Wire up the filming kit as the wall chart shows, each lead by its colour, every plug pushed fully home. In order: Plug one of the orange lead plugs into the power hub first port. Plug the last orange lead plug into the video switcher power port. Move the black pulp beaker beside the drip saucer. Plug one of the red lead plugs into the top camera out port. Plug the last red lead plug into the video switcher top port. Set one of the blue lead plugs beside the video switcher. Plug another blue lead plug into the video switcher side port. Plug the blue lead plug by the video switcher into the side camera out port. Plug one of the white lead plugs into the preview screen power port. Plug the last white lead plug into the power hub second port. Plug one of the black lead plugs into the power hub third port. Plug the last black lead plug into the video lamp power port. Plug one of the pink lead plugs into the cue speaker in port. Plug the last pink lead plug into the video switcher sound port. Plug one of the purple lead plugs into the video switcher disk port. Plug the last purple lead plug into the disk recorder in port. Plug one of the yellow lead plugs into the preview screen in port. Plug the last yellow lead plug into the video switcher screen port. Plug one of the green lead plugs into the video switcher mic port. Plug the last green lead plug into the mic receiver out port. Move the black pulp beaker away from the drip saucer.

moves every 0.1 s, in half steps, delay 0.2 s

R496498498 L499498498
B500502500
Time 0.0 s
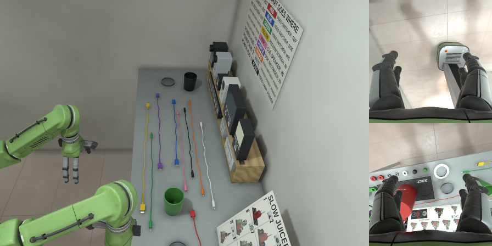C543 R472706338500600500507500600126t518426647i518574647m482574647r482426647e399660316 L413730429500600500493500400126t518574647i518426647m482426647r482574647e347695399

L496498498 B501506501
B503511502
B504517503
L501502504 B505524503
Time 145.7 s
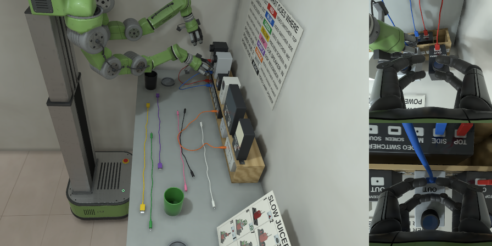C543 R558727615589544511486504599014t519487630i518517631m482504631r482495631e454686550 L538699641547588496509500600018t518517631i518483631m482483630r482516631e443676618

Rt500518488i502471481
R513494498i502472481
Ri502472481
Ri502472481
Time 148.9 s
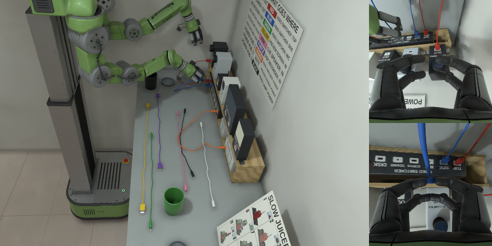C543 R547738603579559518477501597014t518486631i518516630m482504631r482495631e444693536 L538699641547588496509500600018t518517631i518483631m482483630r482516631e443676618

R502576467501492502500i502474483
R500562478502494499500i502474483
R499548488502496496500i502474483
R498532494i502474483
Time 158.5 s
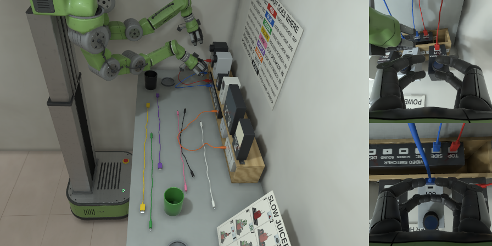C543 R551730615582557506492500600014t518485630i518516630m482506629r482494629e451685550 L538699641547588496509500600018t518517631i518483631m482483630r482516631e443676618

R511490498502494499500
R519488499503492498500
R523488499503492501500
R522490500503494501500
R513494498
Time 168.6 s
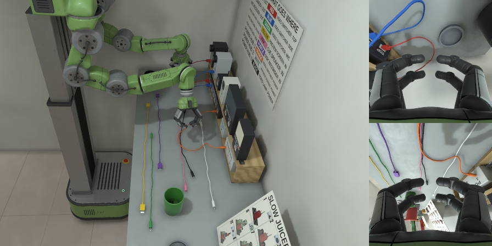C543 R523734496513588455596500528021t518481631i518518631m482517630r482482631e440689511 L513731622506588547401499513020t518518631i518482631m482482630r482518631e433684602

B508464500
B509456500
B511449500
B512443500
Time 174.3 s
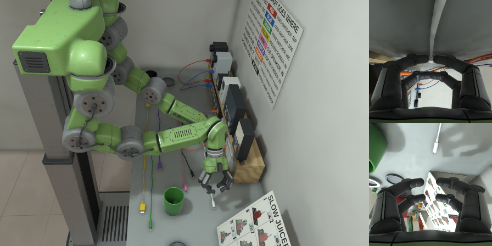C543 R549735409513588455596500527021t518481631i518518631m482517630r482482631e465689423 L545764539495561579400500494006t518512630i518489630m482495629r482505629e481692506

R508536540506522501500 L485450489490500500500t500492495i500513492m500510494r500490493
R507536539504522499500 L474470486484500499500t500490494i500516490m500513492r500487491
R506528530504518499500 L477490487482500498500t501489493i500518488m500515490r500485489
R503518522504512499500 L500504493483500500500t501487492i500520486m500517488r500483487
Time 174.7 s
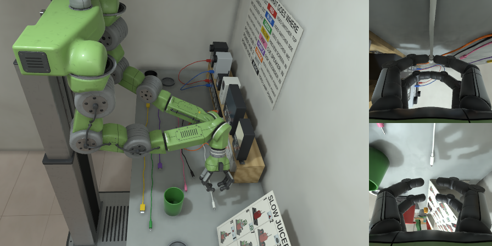C543 R551741416506590456599500514021t518481631i518518631m482517630r482482631e471688426 L543756537496565576400500494006t518512630i518490630m482495629r482505629e475691507

R501510512 L519510496487500499500r500483488
R501504504 L522508497493498500500t500491494i500514491m500511493r500488492
L512504497496500501500t499493496i500512493m500509495r500491494
L503500498497500499500
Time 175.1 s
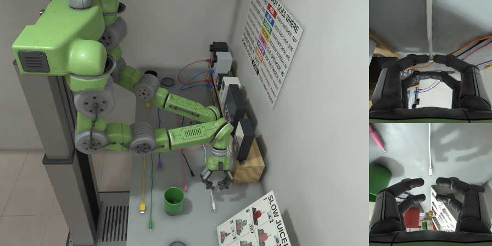C543 R552745420503590458600500506021t518481631i518518631m482517630r482482631e475687427 L543757535496573568400501494006t519512630i518490630m482495629r482505629e473690509

hold
hold
hold
hold
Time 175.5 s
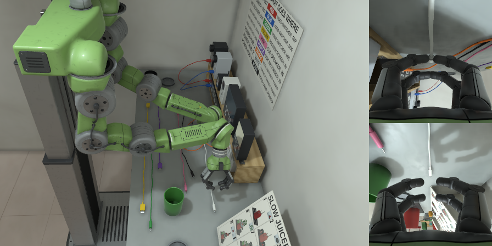C543 R552745420503591458600500506021t518481631i518518631m482517630r482482631e475687427 L545757535496574567400500494006t518512630i518490630m482495629r482505629e474690509

L500500500
hold
hold
R498502497496502501500
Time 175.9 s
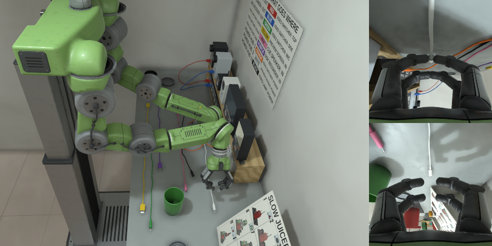C543 R552745420503591458600500506021t518481631i518518631m482517630r482482631e475687427 L545758535496574567400500494006t518512630i518490630m482495629r482505629e475690509

R497506492490502500500
R499516484482500498500
R500524478474500498500
R499532474469500497500
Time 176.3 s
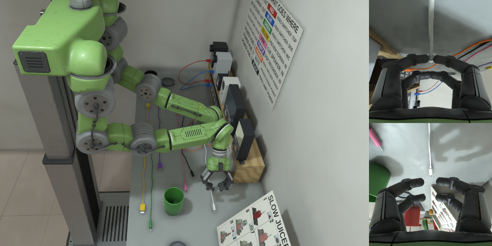C543 R552746418502588453600500506021t518481631i518518631m482517630r482482631e475688428 L545758535496574567400500494006t518512630i518490630m482495629r482505629e474690509

R501538473464500498500
R501544473464500498500
R500546476467500498500
R498544482472500498500
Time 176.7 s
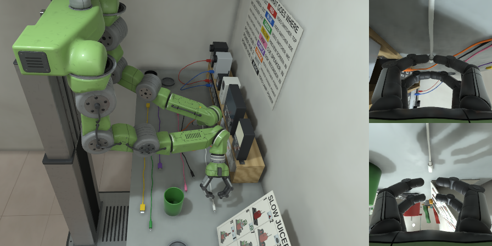C543 R552753412503575434600501505021t518481631i518518631m482517630r482482631e477691430 L545758535496574567400500494006t518512630i518490630m482495629r482505629e475690509

R498540489479500497500t500504500i500497500m500498501r500503500
R498532494486498497500t500506500i500495500m500495501r500505500
R498520497i500495500m500495500r500505500
R497508499499500498500t500504500i500495500m500494500r500505500
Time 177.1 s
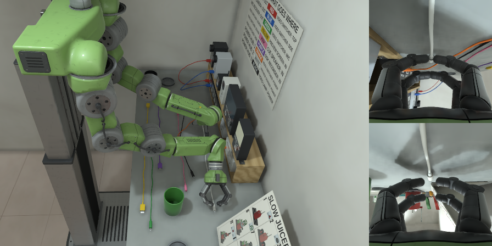C543 R553762408503562421600501504017t518484631i518517631m482517631r482483631e483694433 L545758535496574567400500494006t518512630i518490630m482495629r482505629e474690509

Rt500503500i500495500m500494500r500505500
Rt500498500i500499500m500495500r500505500
Rm500494500r500505500
Rr500505500
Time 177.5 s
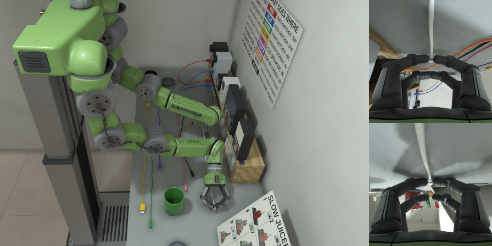C543 R553764408504560420600500504009t518487631i518512631m482509631r482490631e484694434 L545758535496574567400500494006t518512630i518490630m482495629r482505629e474690509

Rt500504498i500495497m500496497r500504497
Rt500511494i500485491m500487490r500513491
Rt500517490i500477485m500479483r500521484
Rt501513492i500481488m500483487r500517488
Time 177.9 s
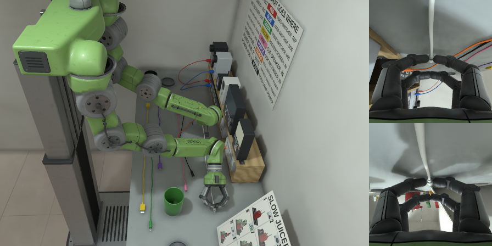C543 R553764408504560420600500504008t518487630i518511630m482506630r482493630e484695434 L545758535496574567400500494006t518512630i518490630m482495629r482505629e475690509

R498494501t501508496i500486493m500489494r500511494 L497494499500502500500
R498486501500498500500t500507496i500487493m500490494r500509495 L498488494500506500500
R499470503503496501500 L497474485500510500500
R501446504506490501500 L495454475499516498500
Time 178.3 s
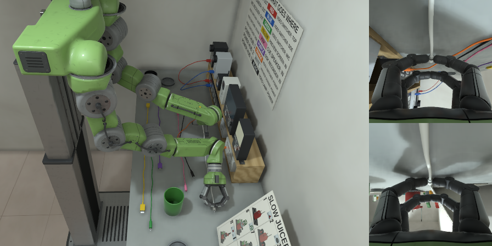C543 R553764408504560420600500505006t519488630i518511630m482505629r482494629e484694434 L545757535497574567400500495006t518512630i518490630m482495629r482505629e474690509

R505426504507482500500 L492438464497524499500
R508416502510476500500t500508495i500487492m500489493r500510494 L490426456498530501500i499513492m500510494r500490494
R512412499511472502500t500510494i500484490m500487491r500513492 L490420454498532501500t501491494i499516489m500512492r500487491
R514416500509468503500t501512493i500482488m500484489r500515490 L494418453498534501500t501489493i499518487m500515490r500485489
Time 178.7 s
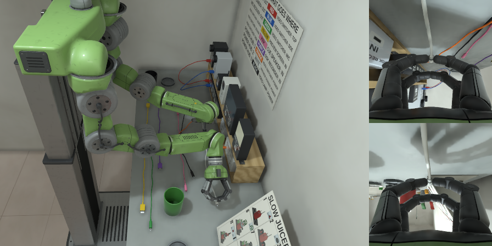C543 R554752409511564424599500515006t518488630i518511630m482505629r482494629e477694432 L545747528507575566400501509006t518512630i518490630m482495629r482505629e468689509

R514422500509468503500t501513491i500479486m500482487r500517488 L496420455498532501500t500487492i499520485m500517488r500483487
R516426499508468504500 L494426456498530501500t499486490i500522483m500519486r500481485
R515430497508468504500 L495432460499528503500t499484489i500524481m500521484r500479483
R512436497508470504500t499511493i500483489m500486490r500514491 L495442467499524503500t500484489
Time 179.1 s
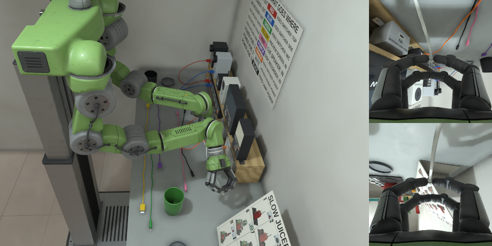C543 R558733410528571436592500540006t519488630i518511630m482505629r482494629e467691427 L543728517524576560407501536006t518512630i518490630m482495629r482505629e457685509

R511442498508474504500t499508495i500486492m500489493r500511494e494490495 L495456475500516500500t501485490i500523482m500520485r500480484e493502497
R509452499505478504500i500487492r500510494 L496472483500510500500t501489493i499519487m500515490r500484489
R507464500504482502500i500488493m500490494 L499484491500506500500t501493496i499513491m500510494r500490494
R504476499503490501500 Li499512492m500509495r500491494
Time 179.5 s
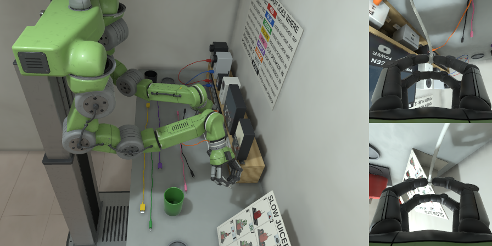C543 R561722409537575445583500556006t518488630i518511630m482505629r482494629e464689425 L543719511531576557412500548006t518512630i518490630m482495629r482505629e455684509

R502486499501494502500 L497498499t500493496i499512492
hold
hold
hold
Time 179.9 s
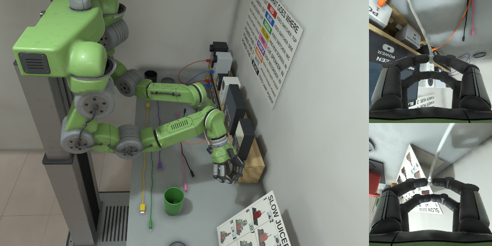C543 R562718409540577449578500562006t518488630i518511631m482505630r482494629e464688424 L543717511532577556413500549006t519512630i518490630m482495629r482506629e455685508

hold
hold
B497500500
B486500500
B471501501
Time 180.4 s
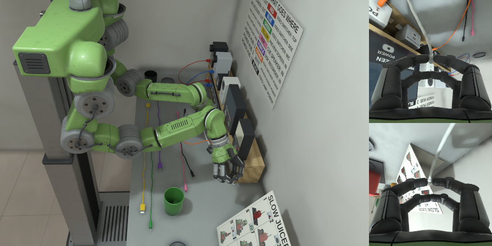C543 R562718409540577449578500562006t518488630i518511631m482505630r482494629e464688424 L543718511532577556413500549006t519512630i518490630m482495629r482506629e455685508

B459502501
B458502501
B467501501
B483500501
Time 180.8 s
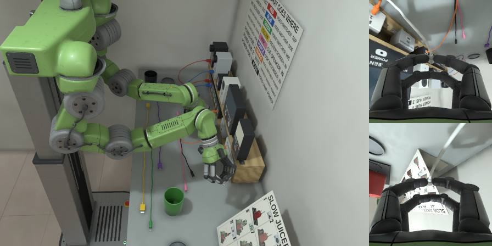C543 R550718409540577449578501562006t518488630i518511631m482505630r482494629e453688424 L531718510532577556413500549006t519512630i518490630m482495629r482506629e444685508

hold
hold
hold
hold
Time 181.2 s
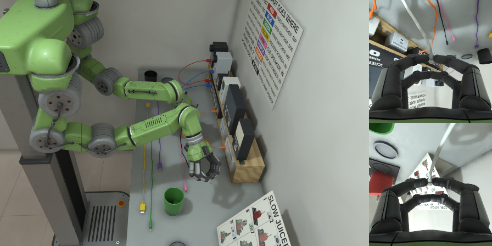C543 R541717409540576450578500563006t518488630i518511631m482505630r482494629e445688424 L522717510532576556413501549006t519512630i518490630m482495629r482506629e435685507

hold
hold
hold
hold
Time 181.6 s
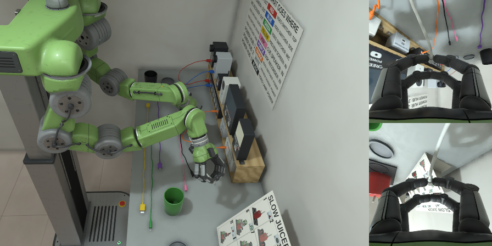C543 R543717409540576450578500562006t518488630i518511631m482505630r482494629e445688423 L523717510532576556413501549006t519512630i518490630m482495629r482506629e435685508

hold
hold
hold
hold
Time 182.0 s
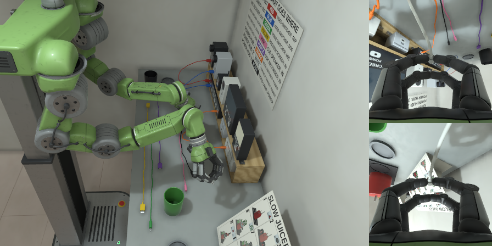C543 R544718409540577450578501562006t518488630i518511631m482505630r482494629e445688424 L524718510532577556413500549006t519512630i518490630m482495629r482506629e436685508

hold
hold
hold
Rt500507496i501487492r500509494
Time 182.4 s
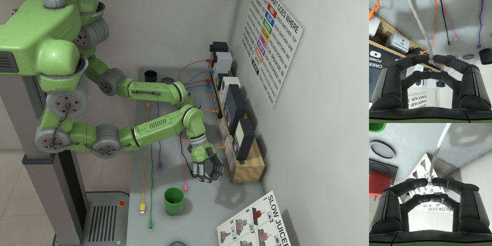C543 R543717409540576450578500562006t518488630i518511631m482505630r482494629e445688424 L524717510532577556413500549006t519512630i518490630m482495629r482506629e436685508

R501502504500498500500 L503502501500502500500
R500506514499494498500 L505506504500506500500
R500514532499486496500 L510516508500514500500
R501526550500478493500 L519528514500522500500
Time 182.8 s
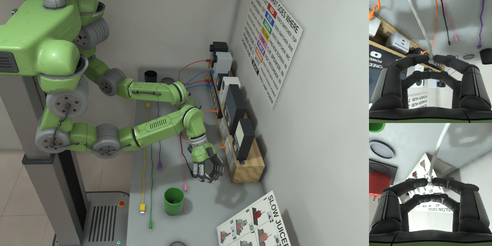C543 R544718410541576450577500564006t518488631i518511631m482505630r482494629e445689424 L525718510533577555414500551006t519512630i518490630m482495629r482506629e435685508

R504534565500472490500 L527538518500528500500i500514491m500510494r500489493
R506542576500468490500 L534544521499534498500t500491494i500516489m500512492r500487491
R509546581502464489500t500509494i501485490m500488491r500512492 L538548520499536498500t500489493i500518487m500514490r500484489
R508548582504464488500t500511493i501483488m500485489r500514490 L538550520500538500500t500487492i500520485m500517488r500482487
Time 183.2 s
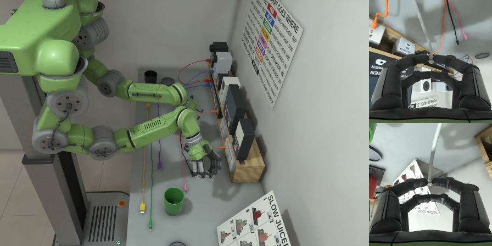C543 R545724421552574457566497575006t518488631i518511631m482505630r482494629e441691424 L530725513540577550423500564006t519512630i518490630m482495629r482506629e434688510

R508548582504464488500t500512492i501480486m500483488r500517489 L537548518502538499500t500486490i500522483m500519486r500480485
R510546583504464488500t500514491i501478484m500481486r500519487 L535550520499538498500t500484489i500524481m500521484r500478483
R512548581504464488500t501515490i501476482m500479484r500521485 L534548518499536498500
R513550583507464488500t501516489i501475481m500478483r500521484 L534546518499536498500
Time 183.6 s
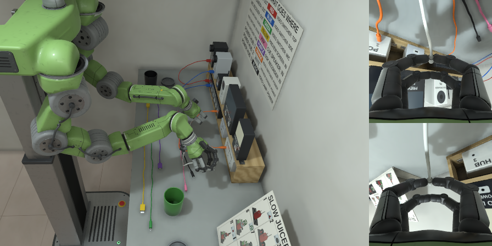C543 R548735439567570474544491589006t518488630i518511630m482505629r482494629e436696424 L538736517552577537442499582006t519512630i518490630m482495629r482505629e432693513

R516552584507462488500i501475481 L530540516499532498500
R519552584508462490500i501475481 L526532514499526498500
R522552582508464490500 L517524510501520497500
R527552576509466492500 L512516507502514499500
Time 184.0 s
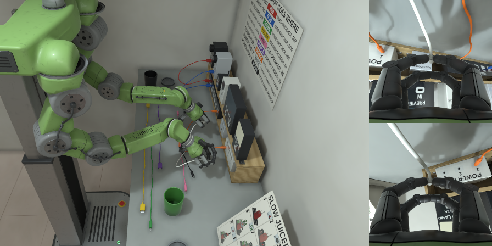C543 R551745457576565495519486597006t519489631i518510630m482505629r482494629e435700424 L546745520559577523463500593006t519512630i518490630m482495629r482505629e432696515

R531550563507472493500 L504508502500508500500t500486490i500523483m500519486r500481485
R533540548505480494500 L500502500t500490493i500518488m500514491r500485490
R529528531505486497500 Lt500494496i501512492m500509495r500491494
R522516514
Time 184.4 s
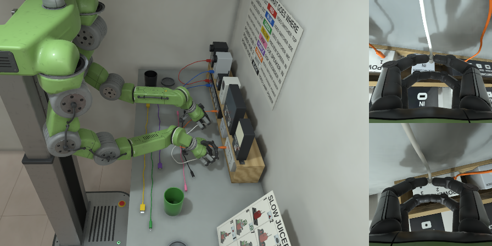C543 R558756473579560514497481598006t519488631i518510630m482505629r482494629e441703428 L548748521561577518472500596006t519512630i518490630m482495629r482505629e433697516

R514508503 Lt499493496i501512492
R504502499t499515490i501477483m500480485r500520486
Rt499511493i502482488m500485490r500515491
Rt499507495i502488492m500490494r500509494
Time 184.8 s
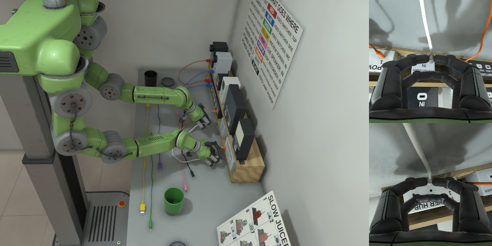C543 R562760476578559519492479598006t519488631i518510630m482505629r482494629e446703430 L548748521561577518472500596006t518512630i518490630m482495629r482506629e433697516

Ri502488492
Rt500507496i502488492
Ri502488492
Ri502488493
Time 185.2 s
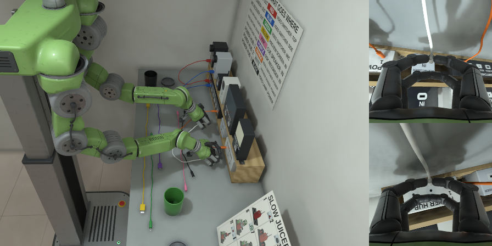C543 R562760476578559519492479598006t518488630i518510630m482505629r482494629e447703430 L548748521561577518472500596006t518512630i518490630m482495629r482506629e433697516

Ri502488493
Ri502488493
Ri502488493
R497498499i502488492 L497498499
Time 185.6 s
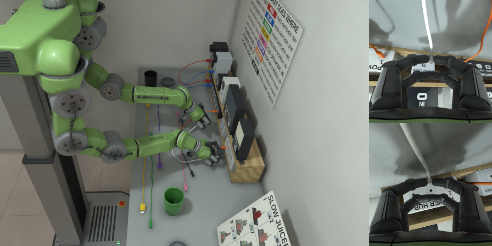C543 R562760476578559519492479598006t518488631i518510631m482505629r482494629e447703430 L548748521561577518472500596006t518512630i518490630m482495629r482506629e433697516

Ri502488492
Ri502488492
Ri502488492
Ri502488492
Ri502487492r500510494
R502494499500498500500t501508495i502487491m500490493
R507486500500496500500i502487491
R516482499499496503500t500508495i502487491
R522480500499496503500i502487492
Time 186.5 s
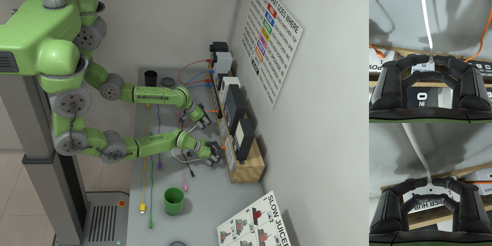C543 R563759476578559520491479597006t519488631i518510630m482505629r482494629e447703430 L548748521561577518472500596006t518512630i518490630m482495629r482506629e433697516

R517486500i502487492
R510494500i502487492
R504498499i502487491
Ri502487491 L496498498
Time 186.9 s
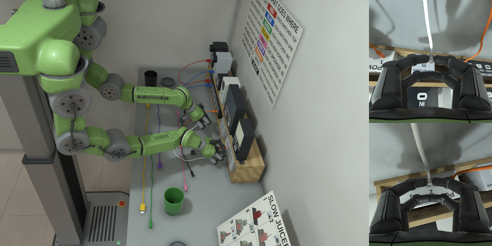C543 R567756476577560521490479597006t518488631i518510630m482505629r482494629e450701431 L548748521561577518472500596006t518512630i518490630m482495629r482506629e433697516

Ri502487491
Ri502487491
Ri502487491
Ri502487491
Ri502487491
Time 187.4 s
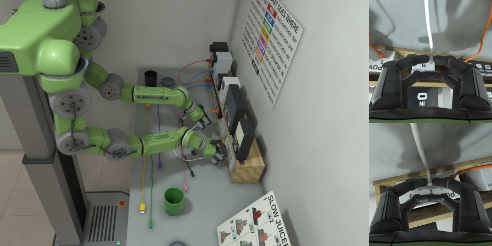C543 R567756476577560521490479597006t518488631i518510630m482505629r482494629e451701431 L548748521561577518472500596006t518512630i518490630m482495629r482506629e433697516

R502498499i502487491
R506498498i502487491
R509498499i502487491
R510496500i502487491
R507498500i502487491
R507498500501500497500i502487491
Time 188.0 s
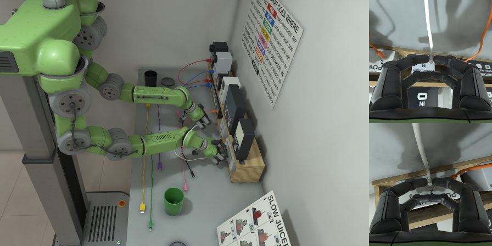C543 R569756476577560521490479597006t518488631i518510630m482505629r482494629e453700432 L548748521561577518472500596006t518512630i518490630m482495629r482506629e433697516

R504496499503504486500i502487491
R500494500504506473500t500509495i502486491m500488492r500512493
R497494499504508466500t500511494i501483489m500486490r500514491
R497492499504506466500t500508496i502487492m500490493r500511494
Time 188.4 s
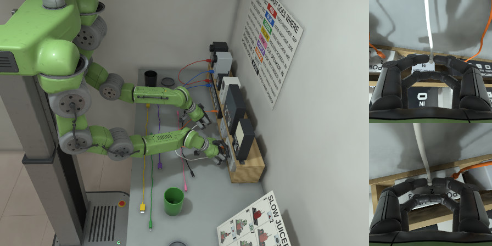C543 R570756476579557520490479597006t518488630i518510630m482505629r482494629e452701432 L548748521561577518472500596006t518512630i518490630m482495629r482506629e433697516

R501492502503502479500i502487492
Rt501509495i502486491m500488492r500512493
R504494499i502486491
R503496501t500511494i501483489m500486490r500514491
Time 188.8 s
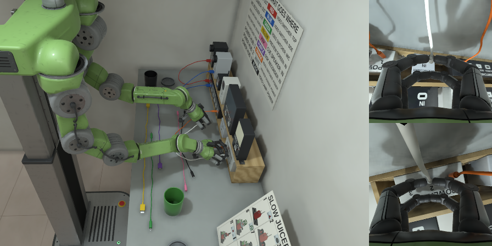C543 R570755476590540518489479597006t518488630i518510630m482505629r482494629e448708431 L548748521561577518472500596006t518512630i518490630m482495629r482506629e433697516

Rt500513492i501481487m500483488r500517489
Rt500515491i501479485m500481486r500519487
Rt500516489i501476482m500479483r500521484
Rt500518488i501474480m500477481r500523482
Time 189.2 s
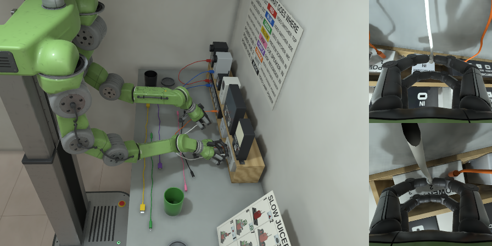C543 R570754476590539518489479597006t518488630i518510630m482505629r482494629e448708431 L548748521561577518472500596006t518512630i518490630m482495629r482506629e433697516

Ri501474480
R504498499i501474480
R507500500i502474480
R508500502i502474480
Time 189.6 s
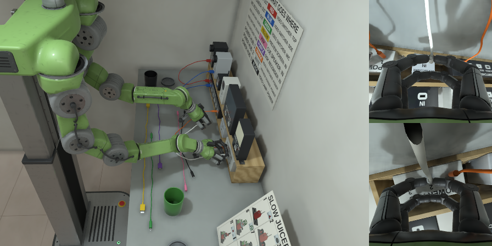C543 R570754476590539518489479597006t519488630i518510630m482505629r482494629e448708431 L548748521561577518472500596006t518512630i518490630m482495629r482506629e433697516

R510500500i502474480
R513498501i502474480
R513498501i502474480
R514496500i502474481
